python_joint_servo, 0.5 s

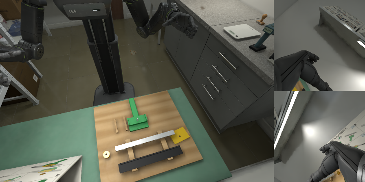R joints 19 22 3 110 86 -56 50, 538 -144 355, 3 100 6, 100 -2 -2, 81, tips 13 -10 103, 18 89 104, 3 90 105, -11 90 102, -24 88 86. L joints -18 16 43 144 45 -40 83, 413 377 368, 86 -50 8, -50 -86 -5, 81, tips 13 10 103, 18 -89 104, 3 -89 105, -11 -90 102, -24 -88 86. Torso joints 821. Base. Camera 869 202 613, -61 3 -79, 8 100 -2
right.servo_j([0.337, 0.386, 0.060, 1.916, 1.500, -0.971, 0.878])
right.gripper.move(0.081)
right.move_thumb(0.013, -0.010, 0.103)
right.move_index(0.018, 0.089, 0.104)
right.move_middle(0.003, 0.090, 0.105)
right.move_ring(-0.011, 0.090, 0.102)
right.move_little(-0.024, 0.088, 0.086)
left.servo_j([-0.315, 0.275, 0.750, 2.512, 0.791, -0.704, 1.445])
left.gripper.move(0.081)
left.move_thumb(0.013, 0.010, 0.103)
left.move_index(0.018, -0.089, 0.104)
left.move_middle(0.003, -0.089, 0.105)
left.move_ring(-0.011, -0.090, 0.102)
left.move_little(-0.024, -0.088, 0.086)
torso.move(0.821)
base.move(0.000, 0.000, 0.000)

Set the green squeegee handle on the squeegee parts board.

right.servo_j([0.345, 0.382, 0.048, 1.915, 1.486, -0.967, 0.886])
left.servo_j([-0.315, 0.284, 0.753, 2.496, 0.802, -0.696, 1.441])
base.move(0.012, 0.021, 0.018)
